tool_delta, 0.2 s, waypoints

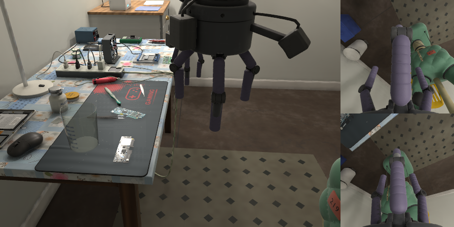R 50 320 774, 1 100 -1, 7 1 100, 67. L 61 197 355, 0 100 0, 8 0 100, 102. Camera 528, 0 50 87, 100 0 0

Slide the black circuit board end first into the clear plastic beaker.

R549453528501501500500 L500500500500500500500
